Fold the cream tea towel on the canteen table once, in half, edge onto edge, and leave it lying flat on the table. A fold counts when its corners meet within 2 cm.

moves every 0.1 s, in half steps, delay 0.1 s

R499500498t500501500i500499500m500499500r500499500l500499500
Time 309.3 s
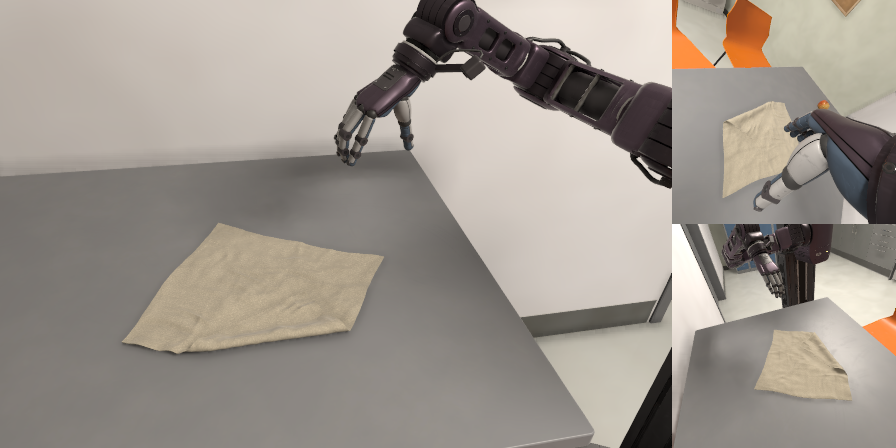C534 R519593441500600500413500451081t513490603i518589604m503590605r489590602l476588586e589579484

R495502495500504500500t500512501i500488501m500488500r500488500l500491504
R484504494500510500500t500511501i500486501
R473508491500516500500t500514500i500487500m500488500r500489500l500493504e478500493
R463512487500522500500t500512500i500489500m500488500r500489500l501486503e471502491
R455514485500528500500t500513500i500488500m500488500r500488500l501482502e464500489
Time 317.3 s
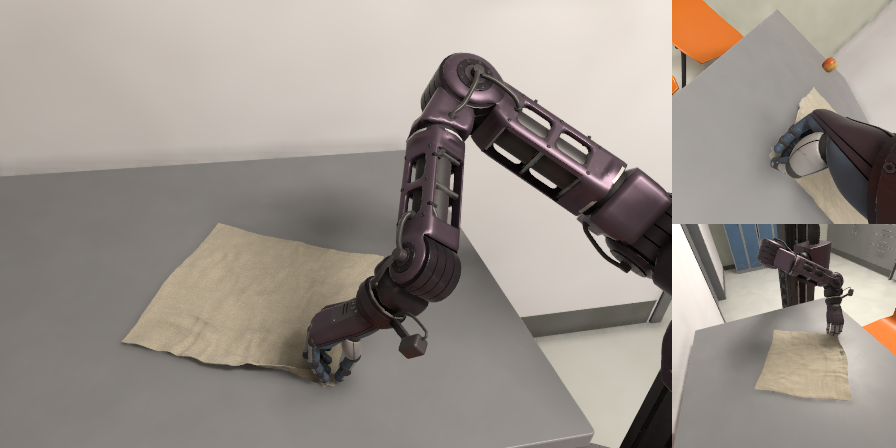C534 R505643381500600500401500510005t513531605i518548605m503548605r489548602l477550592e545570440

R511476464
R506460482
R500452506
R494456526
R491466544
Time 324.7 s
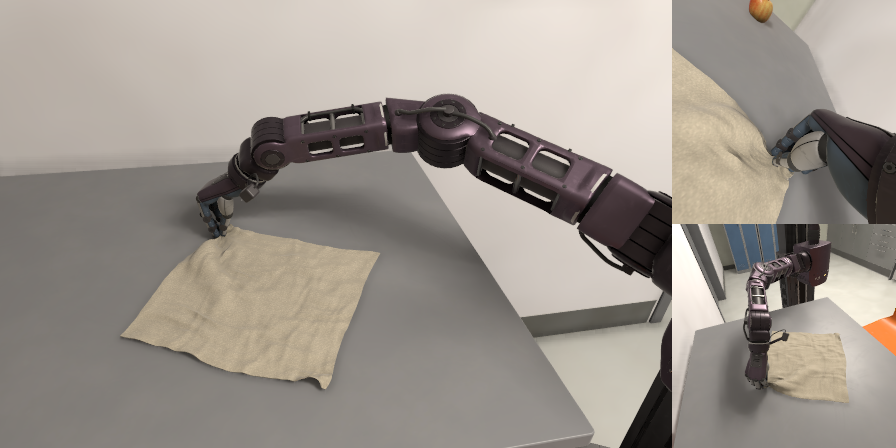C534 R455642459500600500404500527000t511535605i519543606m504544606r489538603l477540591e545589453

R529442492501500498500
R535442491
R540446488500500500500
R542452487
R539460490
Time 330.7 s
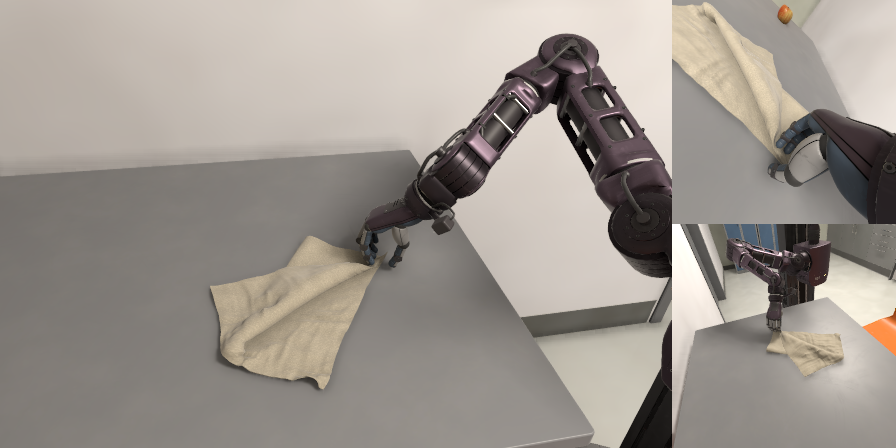C534 R524642442500600500404500527022t513522604i518556605m503557605r490557603l477559592e593574480

R507454496
R492452500
R482458503
R484472502
hold
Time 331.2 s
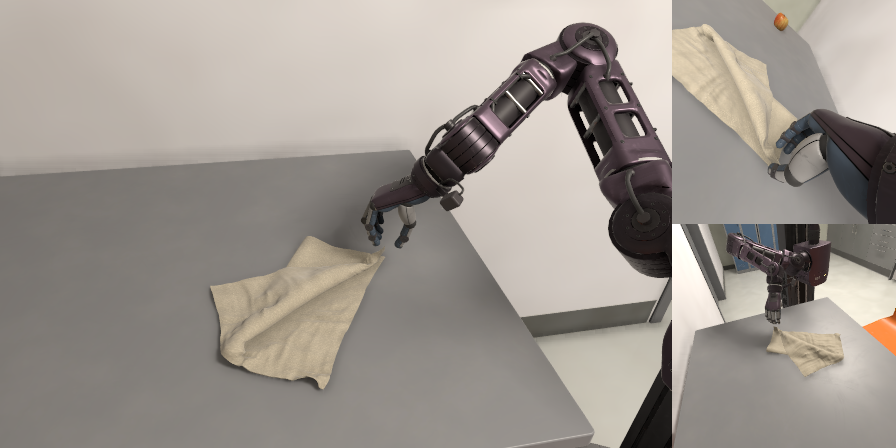C534 R525631442501600500404501527022t513522604i518556605m503557605r490557603l477559592e598569479

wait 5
R499500498
hold
hold
R483500492500508500500t500502500i500498500r500497500l500497500
R466498488500516500500t501506499i499496499m500499500
R448498483500524500500t500502500i500498500m500499500
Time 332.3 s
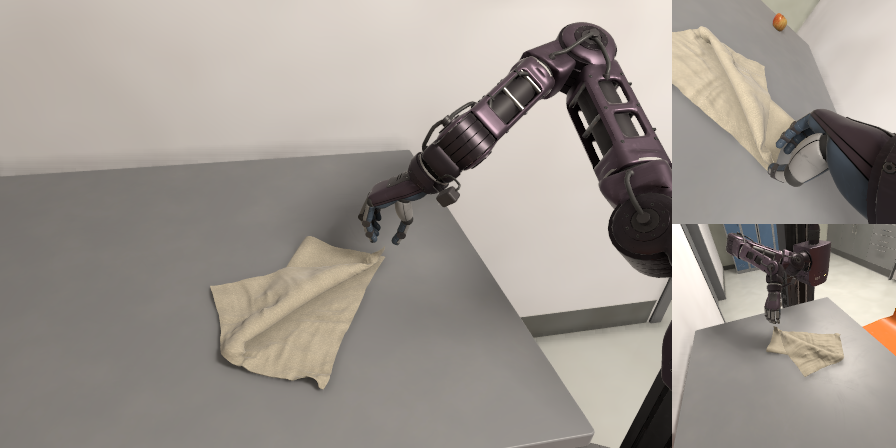C534 R524631442501600500404500528021t513522604i518556606m503557605r490557603l477559592e596569478

R437496479500528500500t500506499i500496499m500498500e418508478
R428496477501532502500t499500500i500499500m501500500e409494462
R423498475502536501500t500506499i500497499m500498500e408484449
R421500475501538502500t500499500i499500500m500499500e411472434
R421504475500538500500t501505499i500497500m500498500e418456416
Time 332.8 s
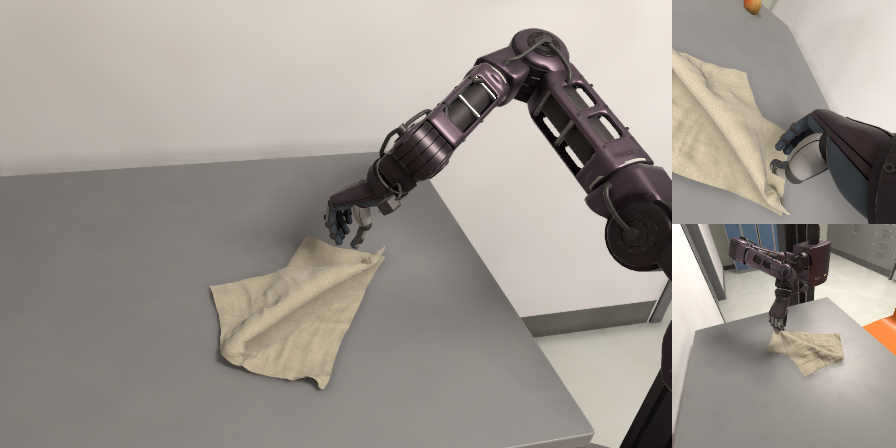C534 R510630438501600500413500549014t513527604i518552605m504555605r490554603l477556592e575570472

R423504475501536502500t500496501i500503501e424448400
R423506473501536502500e426466397
R423510473501536502500e428490405
R423516475501536502500i500501500
R423520475501534502500
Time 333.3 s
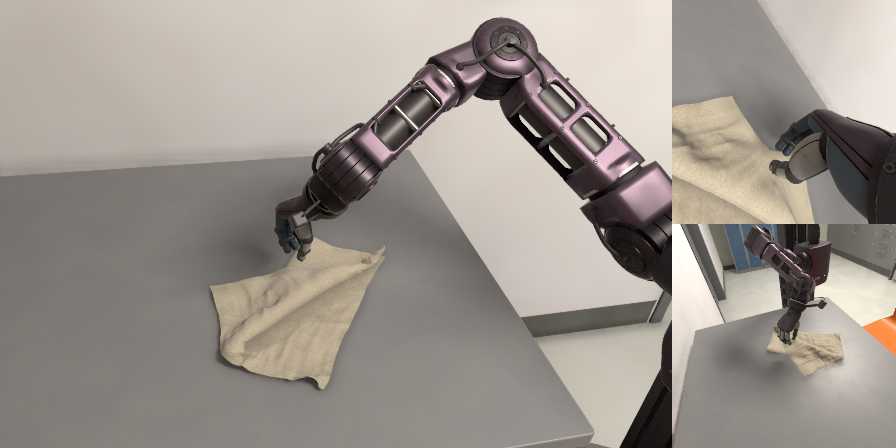C534 R490631432501600500433500575014t513526604i518553605m504553605r490554603l477556592e556562448

R425524474501532502500
R430528477501528502500
R437528481501522502500
R451524486501514502500
R464516489499510502500
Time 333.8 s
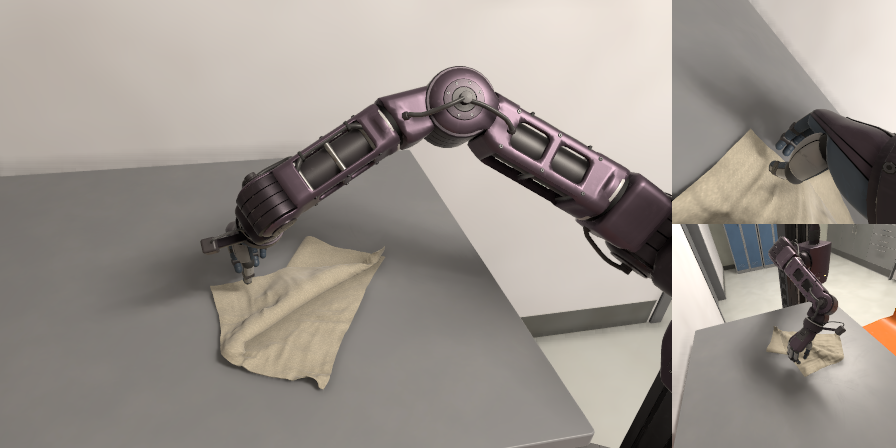C534 R469638426501600501458500591015t513525604i518554605m504553605r490554603l477556592e540572427

R481508492
R495500497501502502500
hold
R502498501
hold
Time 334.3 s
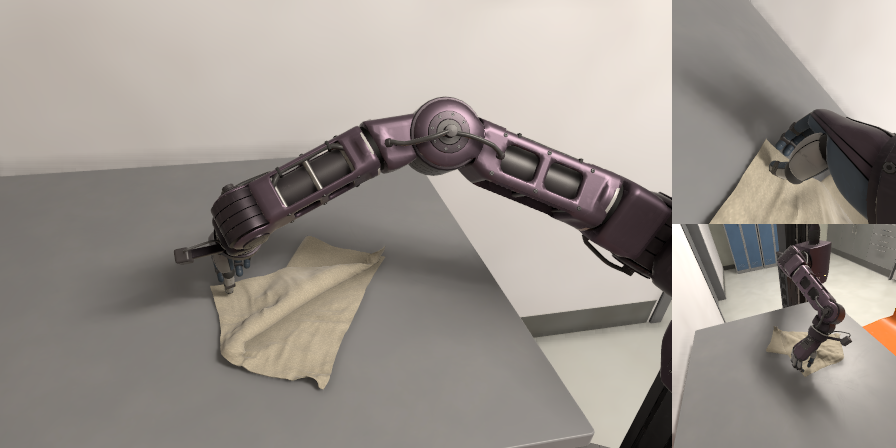C534 R464641424500600500463500593015t513525604i518554605m504553605r490554603l477556592e536577422

hold
hold
R504496501
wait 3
Rt500499500m500501500
R506504498500506500500
R510510497500510500500
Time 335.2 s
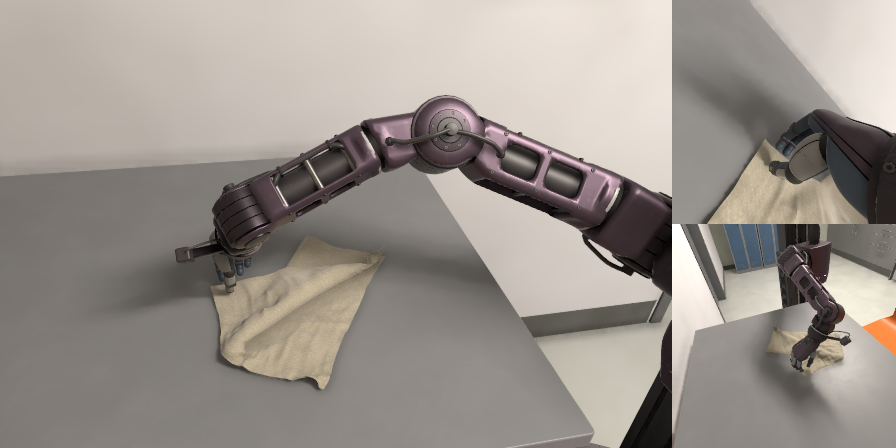C534 R465641424500600500463500593015t513525604i518554605m504553605r490554603l477556592e537577422

R508512498500508500500
R504510499500504500500
R502508499
R502506499
R502506499
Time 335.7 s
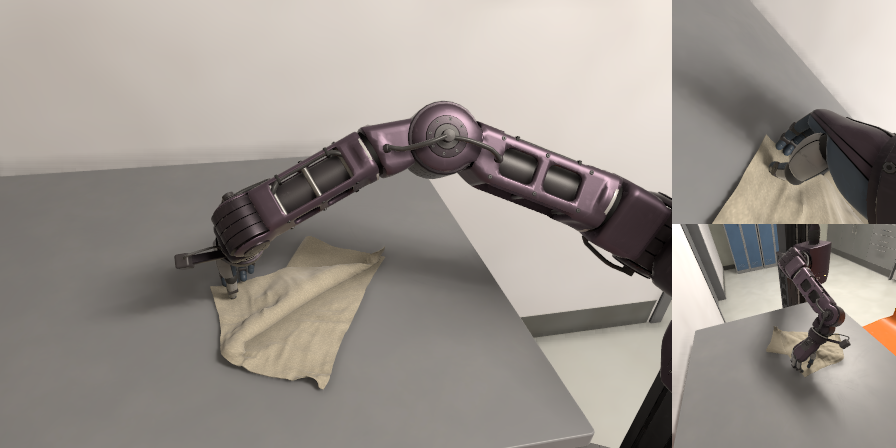C534 R466644424500600500467500595017t512525604i518554605m504554605r490554603l477556592e536578421

R504508499
hold
hold
hold
Rt500504500i500496500m500496500r500494500l500494500
hold
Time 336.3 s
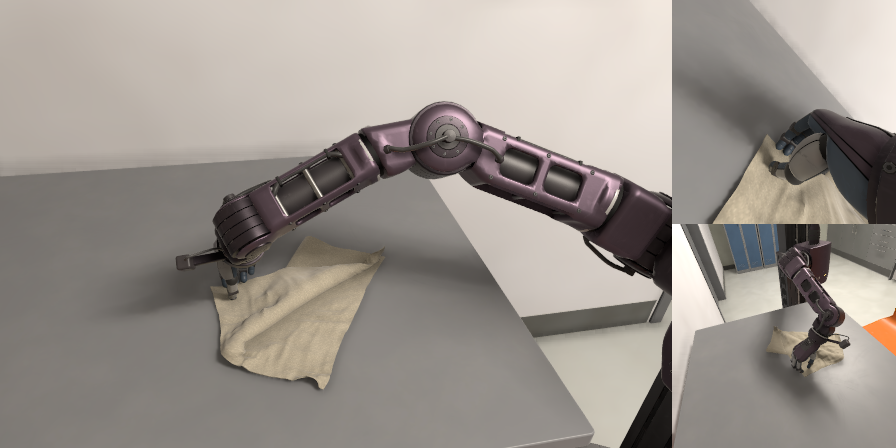C534 R466644424500600500467499595016t513525604i518554605m504554605r490554603l477556592e536578421

Ri500495500m500496500r500494500l500494500
Rt500504500i500496500m500496500r500494499l500494500
Ri500496500m500496500r500494500l500494500
Rt500504500i500496500m500496500r500494500l500494500
Rt500504500i500496500m500496500r500495500l500494500
